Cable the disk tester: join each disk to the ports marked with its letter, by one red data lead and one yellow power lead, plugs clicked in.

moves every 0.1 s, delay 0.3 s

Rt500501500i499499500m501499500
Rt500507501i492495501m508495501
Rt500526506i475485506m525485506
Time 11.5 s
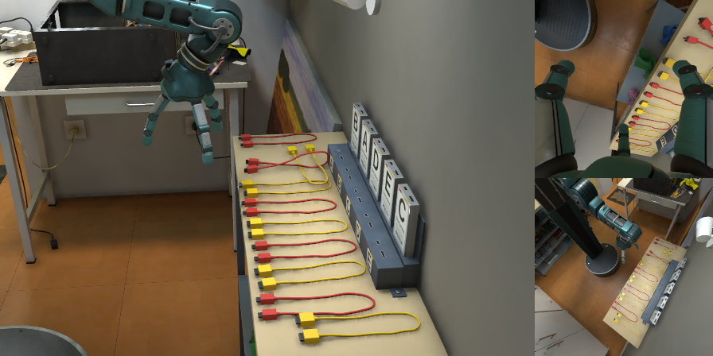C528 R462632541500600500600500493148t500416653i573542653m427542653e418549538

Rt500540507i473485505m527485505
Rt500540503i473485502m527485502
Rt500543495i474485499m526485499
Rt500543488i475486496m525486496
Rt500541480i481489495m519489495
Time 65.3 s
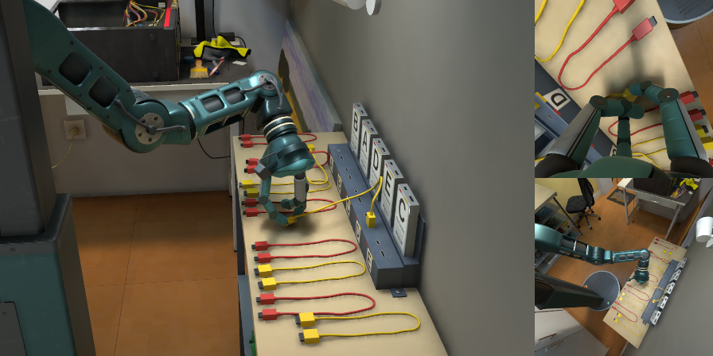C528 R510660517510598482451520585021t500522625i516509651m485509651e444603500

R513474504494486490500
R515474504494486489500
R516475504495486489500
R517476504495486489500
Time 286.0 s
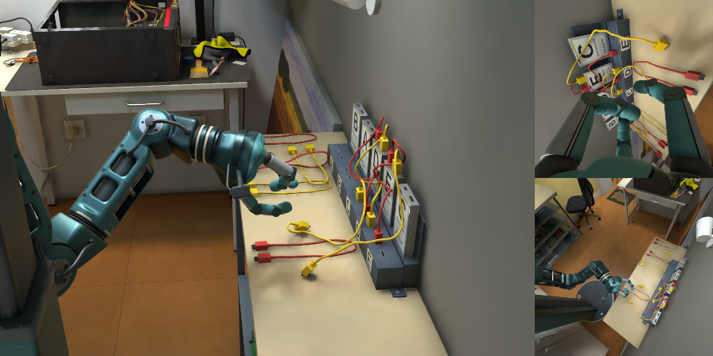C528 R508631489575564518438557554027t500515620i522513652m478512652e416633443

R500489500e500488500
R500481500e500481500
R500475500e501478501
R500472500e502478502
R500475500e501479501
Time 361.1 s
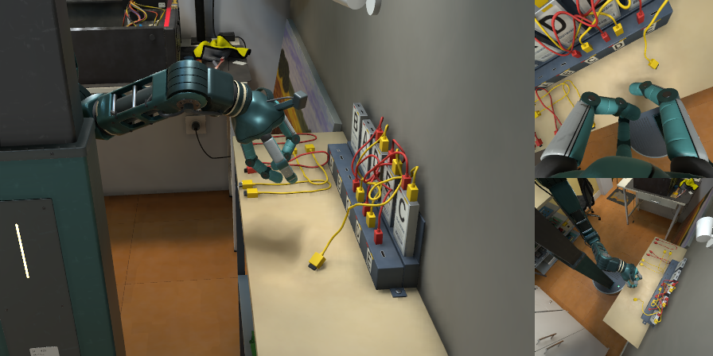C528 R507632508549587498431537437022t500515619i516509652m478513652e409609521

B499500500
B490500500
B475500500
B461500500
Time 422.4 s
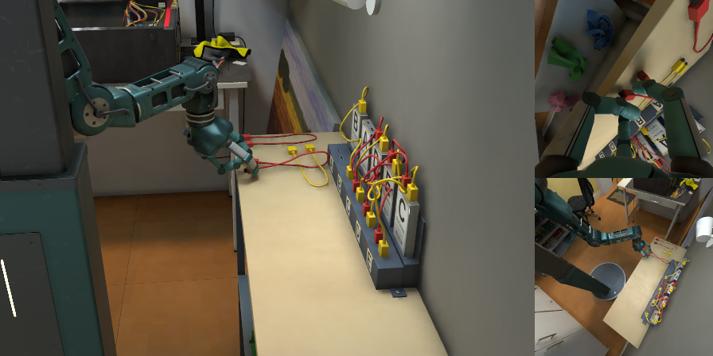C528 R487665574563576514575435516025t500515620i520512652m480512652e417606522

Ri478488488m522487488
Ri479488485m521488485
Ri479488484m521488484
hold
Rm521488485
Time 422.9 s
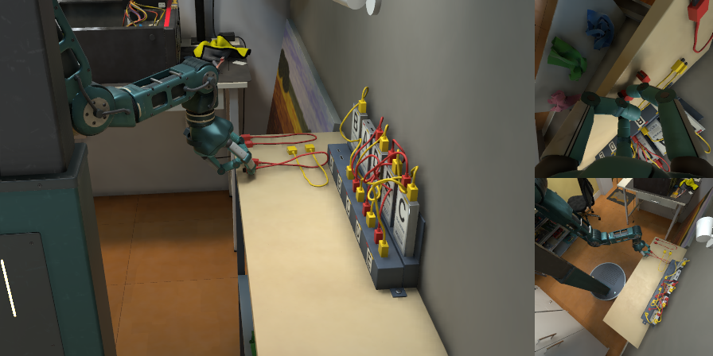C528 R487665574563576514575435516011t500515619i511507650m488507650e417606522

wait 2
R500499500502500500500
R500497499503500501500
R500494497508498503500
R501491495513497504500
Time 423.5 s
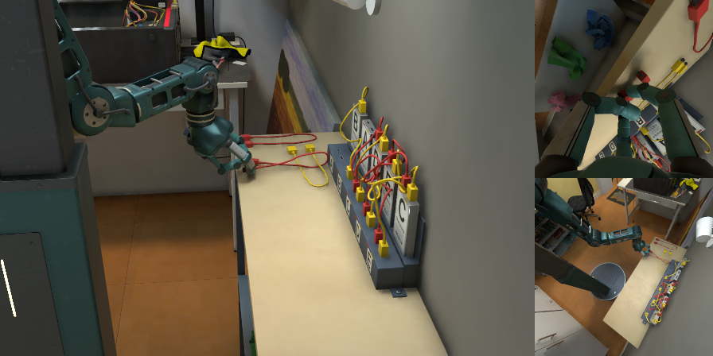C528 R487665574563576514575435516010t500515620i511506649m489506649e417606522

R502490493516496505500
R503490492517496505500
R504491491517496505500
R504492490517496505500
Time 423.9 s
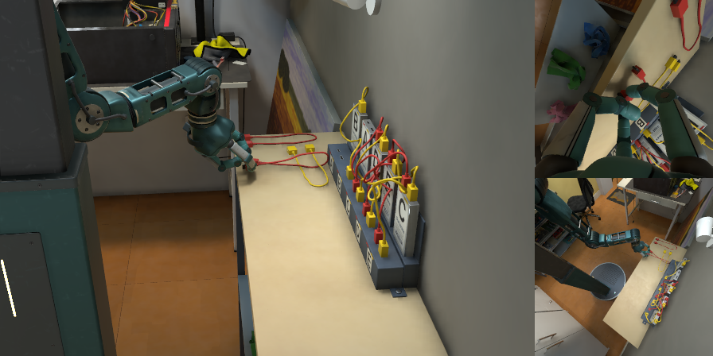C528 R487662573559576526577437509010t500515619i511506649m489506649e416607518

R505494488517495505500
R505496487516495505500
R505498487516496505500
R506498487517496505500
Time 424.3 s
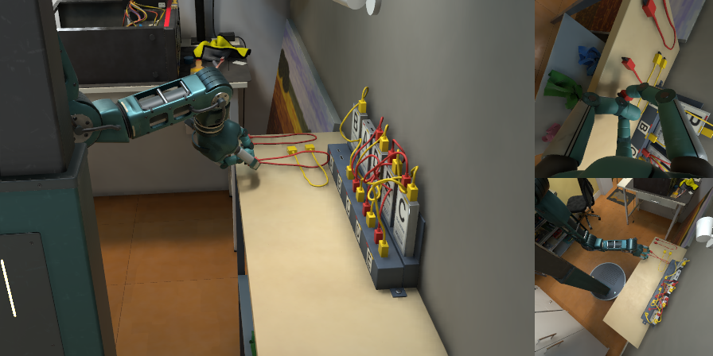C528 R488658569551571548581442498010t500515619i511506649m489506649e414608512

R506499487517496505500
R506500487517496506500
R506503487516496506500
R505505488516496505500
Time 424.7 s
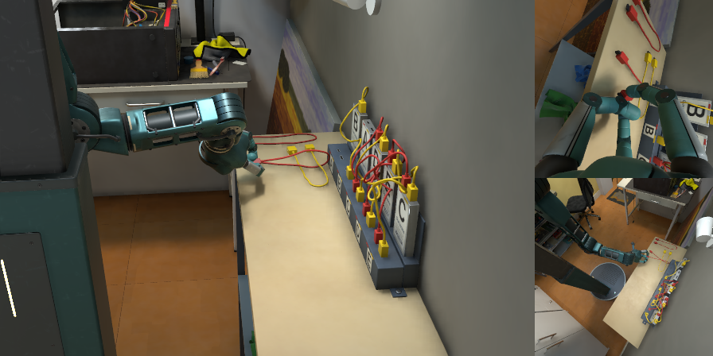C528 R490657564543560568586449490010t500515620i511506649m489506649e416608508

R504506492516496505500
R503507494516496505500
R502505497514496504500
R500504499511497504500
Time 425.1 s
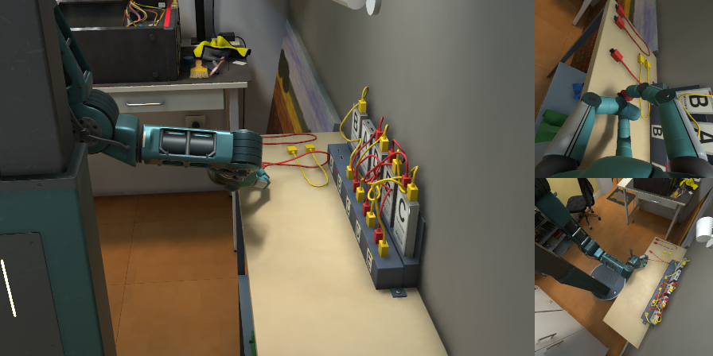C528 R492658560534544583590459484010t500515619i511506649m489506649e424606505

hold
hold
R499500500500500500500
hold
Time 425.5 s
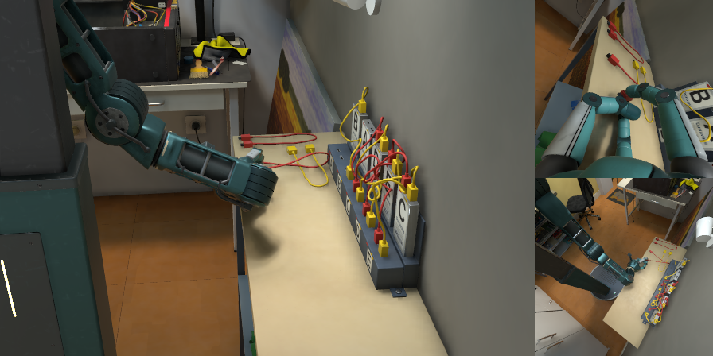C528 R493659559528529591593468482010t500515620i511506649m489506649e437601503

hold
R503499496498500499500
R506498492495499498500
R511497485492498497500
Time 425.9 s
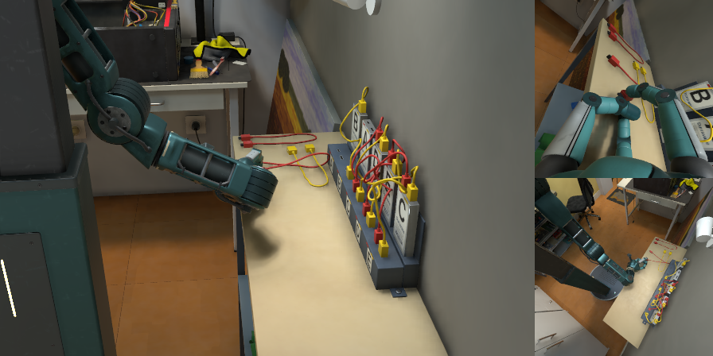C528 R493659559528529592593468482010t500515619i511506649m489506649e438601503

R516498478491498496500
R519499474490498495500
R518502474490498496500
R516504479490498496500
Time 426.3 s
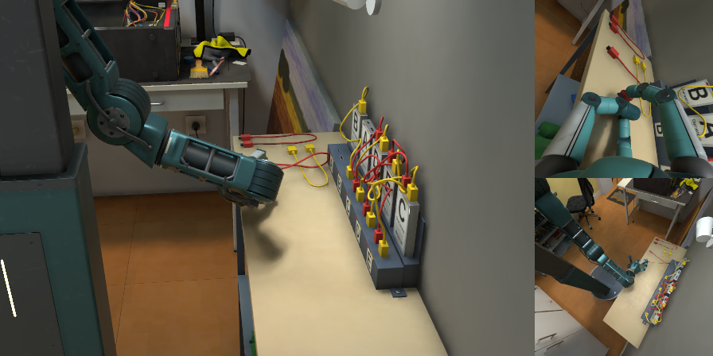C528 R496658554528535589592463486010t500515620i511506649m489506649e438601502

R512506484491499496500
R507507491493499497500
R503506496496499498500
R501503499498500499500
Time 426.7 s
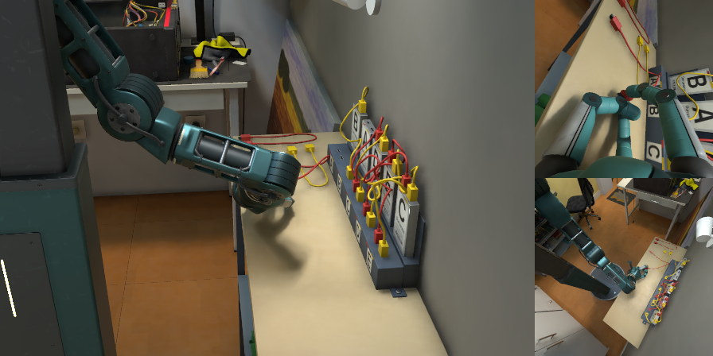C528 R503660544527546585590456494010t500515619i511506649m489506649e443597500

R500501500
hold
hold
hold
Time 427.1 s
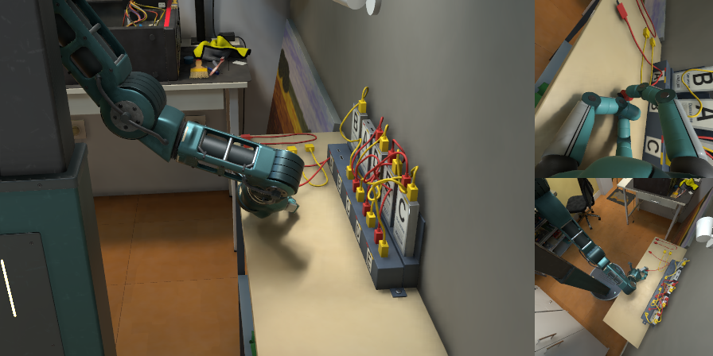C528 R504662542528550582589454497010t500515619i511506649m489506649e445597499

hold
hold
hold
hold
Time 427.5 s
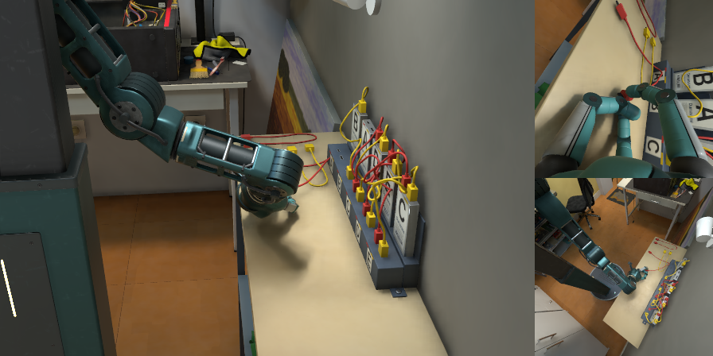C528 R504662542528550582589454497010t500515620i511506649m489506649e444597499

hold
Ri490494492m511494492
Ri511506498m489506498
hold
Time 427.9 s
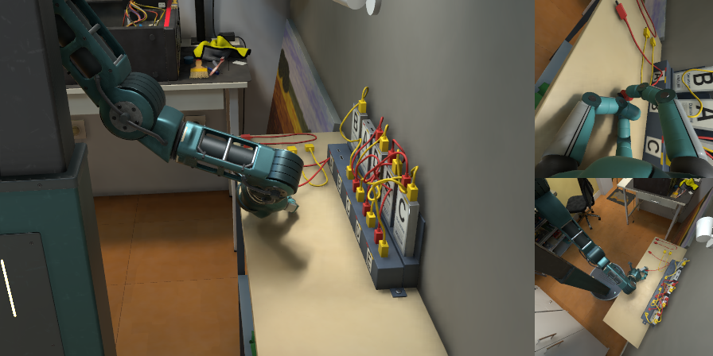C528 R504662542528550582589454497010t500515619i511506649m489506649e444597499

Ri511506497m489506497
Ri507504501m493504501
Ri501501504m499500504
Ri496498504m504498504
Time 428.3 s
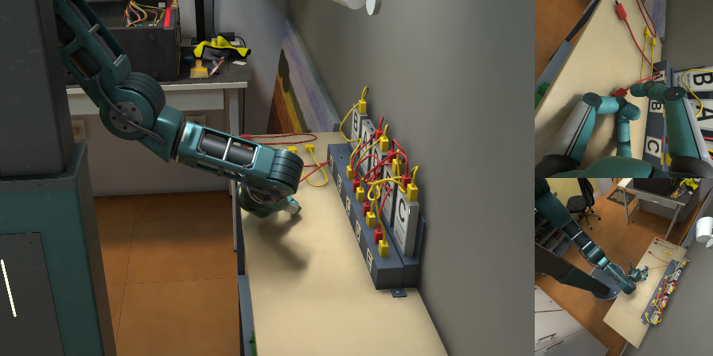C528 R504662542528550582589454497022t500515620i519511647m481511647e444597499

Ri496498504m504498504
Rm503498502
hold
Ri499499501
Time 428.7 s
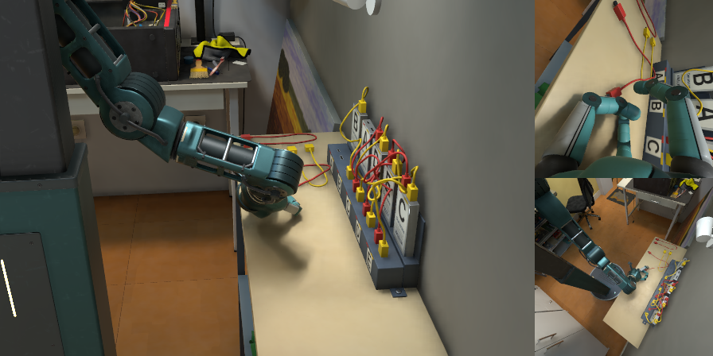C528 R504662542528550582589454497026t500515619i521512650m479512650e444597499

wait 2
R499497497
R498492494
R497486491
R496482489
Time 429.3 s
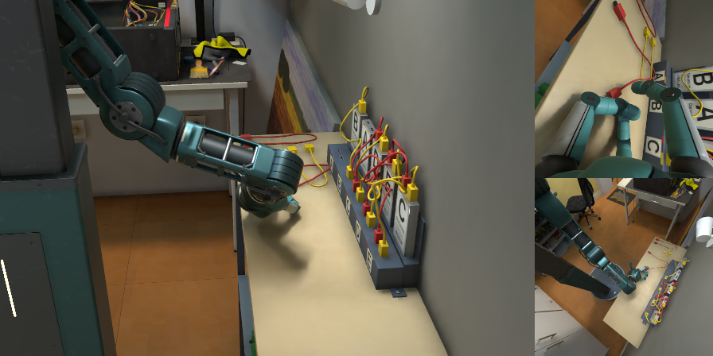C528 R504662542528550582589454497023t500515620i519511652m481511652e444597499

R497486492
hold
hold
hold
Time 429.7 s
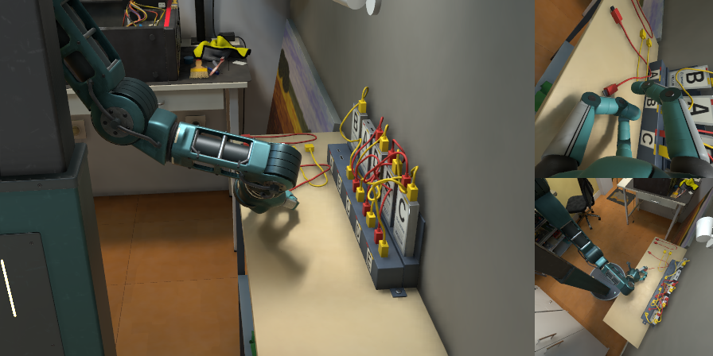C528 R503657538528550582589454497023t500515619i519511652m481511652e440599498

R500499501499504502500
R499498501498509504500
R498496502497513506500
R498494503497516507500
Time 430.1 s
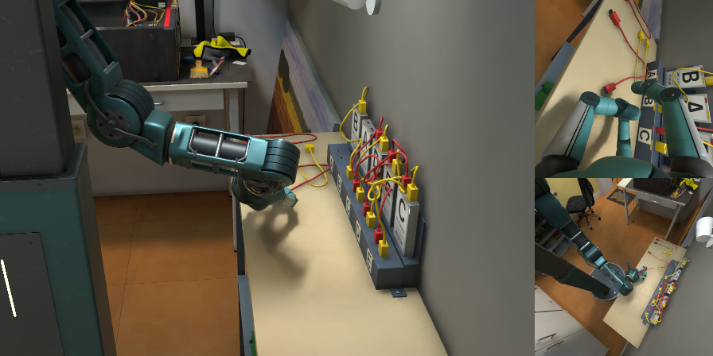C528 R503655538528550582589454497023t500515620i519511652m481511652e439599498

R498494504497517507500
R498494503497517507500
R498493503497518508500
R499493504497518508500
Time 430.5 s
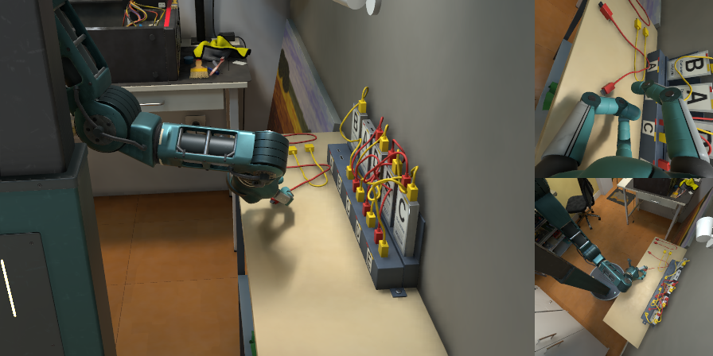C528 R503654538538556574591461483023t500515619i519511652m481511652e432603500

R499493504497517507500
R499493504497517507500
R499494504497518508500
R500494504497518508500
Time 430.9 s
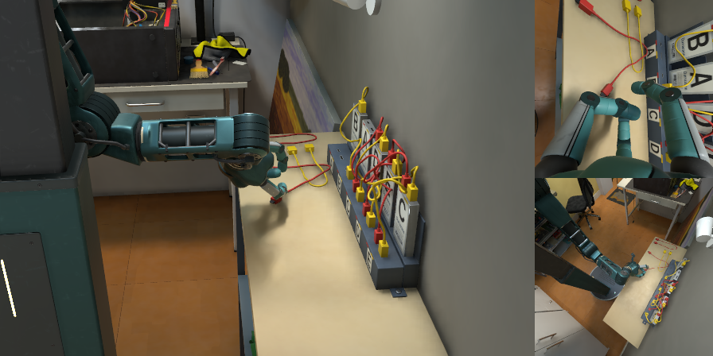C528 R502651539548564560587470462023t500515620i519511652m481511652e424606502

R500494504497517508500
R500494505497517507500
R499495506496518507500
R499497507496518508500
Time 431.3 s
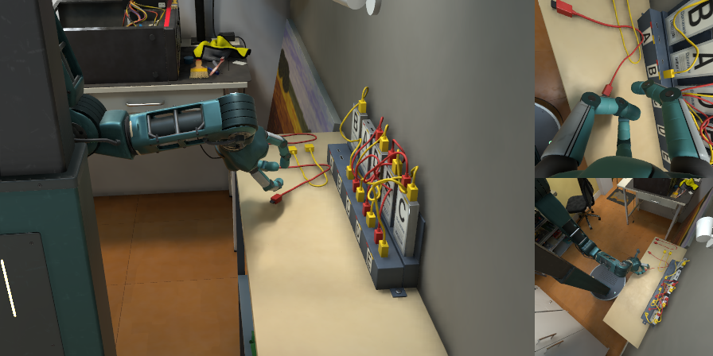C528 R502649541554572543578477442023t500515619i519511652m481511652e419607504

R499499507497517508500
R500501507497517508500
R500503506497517508500
R501503505497518507500
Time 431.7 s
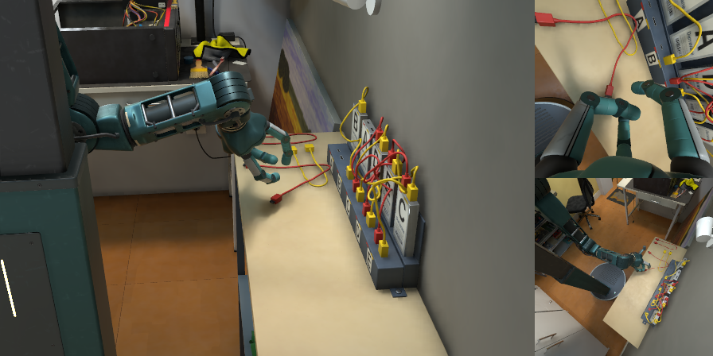C528 R502647543554580525563481424023t500515620i519511652m481511652e417608506

R501504504497518507500
R501504504496517508500
R502505504496517508500
R502505504497518508500
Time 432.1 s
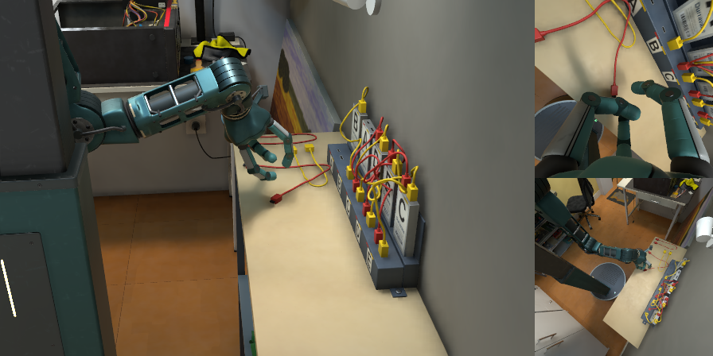C528 R502648545549587508544484412023t500515619i519511652m481511652e419607508

R502505503497518507500
R502504503497517507500
R502504503497517508500
R503505502496517508500
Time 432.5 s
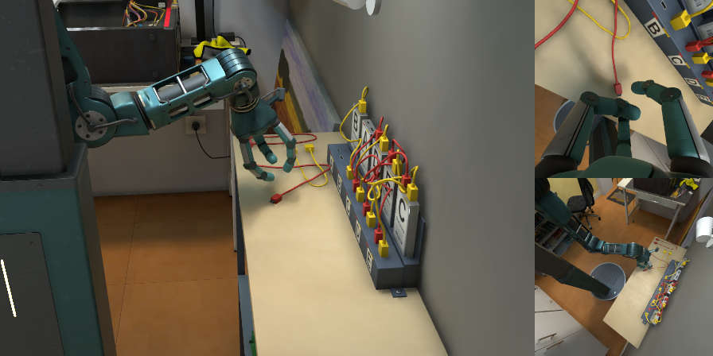C528 R503650546539592492522483404023t500515620i519511652m481511652e423606512

R503506502496517508500
R503505502497517507500
R503505501497518507500
R503505501497518507500
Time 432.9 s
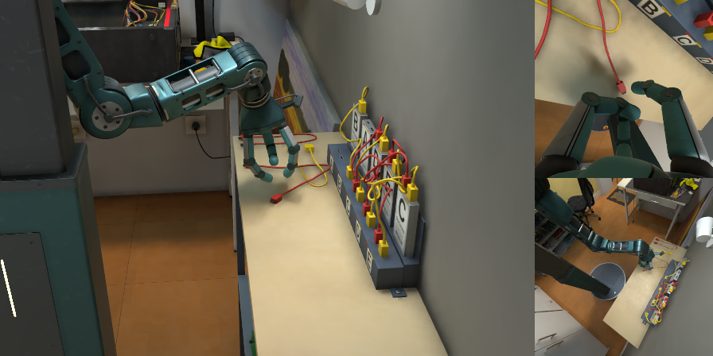C528 R503652546524595479499479402023t500515619i519511652m481511652e429603516

R503506500497517508500
R503506500497517508500
R503506500496517508500
R503505500496517507500
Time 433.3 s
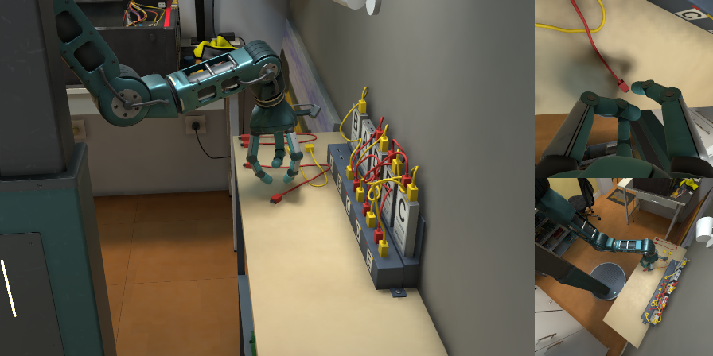C528 R504655547509595471479474406023t500515619i519511652m481511652e436600520

R504504500497517507500
R503503499497517507500
R502502499497513505500
R501502500499507503500
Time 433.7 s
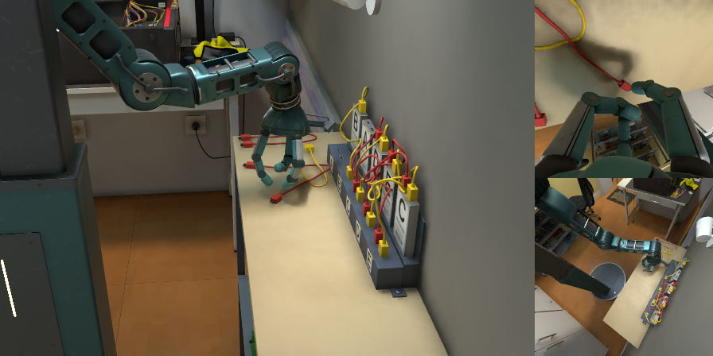C528 R505657547490594466460465415023t500515620i519511652m481511652e444594524

R501501500500503501500
hold
hold
R499506499
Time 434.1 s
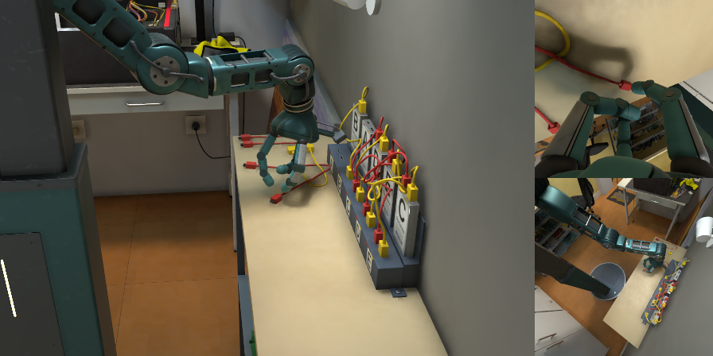C528 R505659546474591467446458427023t500515620i519511652m481511652e451588527

R499512499
R499513499
R500510500
R500507500
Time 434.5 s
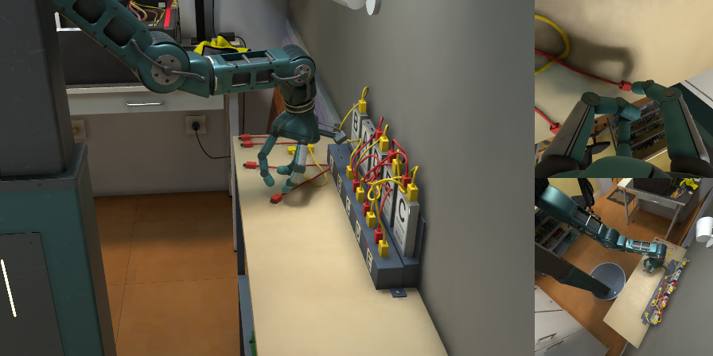C528 R506659546474591467446458428023t500515619i519511652m481511652e452588527

R500504501
R500502501
hold
hold
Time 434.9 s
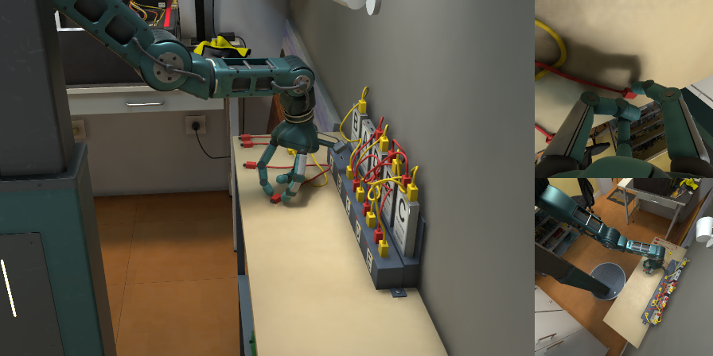C528 R505664546474591467446458428023t500515620i519511652m481511652e453587527

hold
Ri484491495m515491496
Ri478488488m521488489
Ri479488487m521488488
Ri479488485m521488485
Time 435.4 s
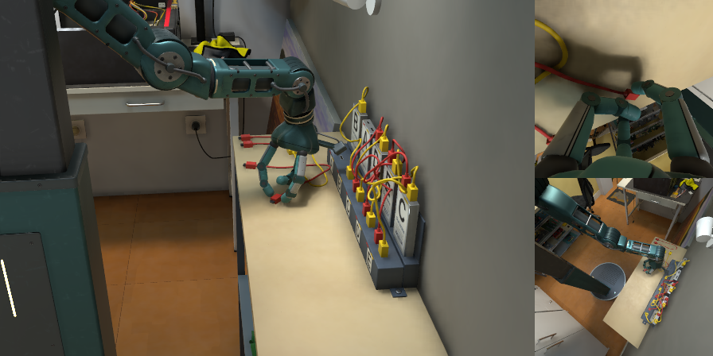C528 R505664546474591467446458427022t500515619i518511652m481511652e453587527

Ri479488485m521488485
hold
hold
hold
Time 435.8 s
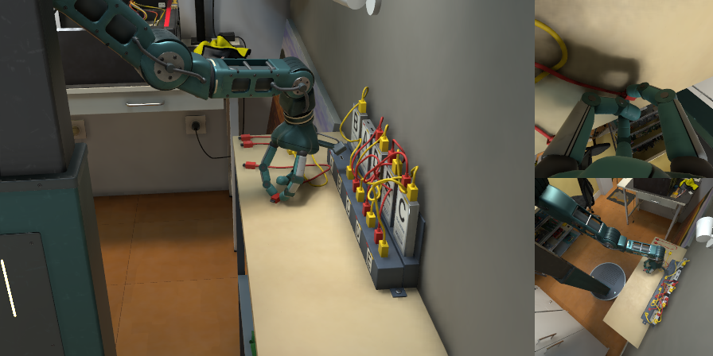C528 R505665546474591467446458427012t500515620i512507650m487507650e453587527

hold
R500498500
R500496500499499500500
R499494501495495501500
R499492502492490501500
R499490503490487501500
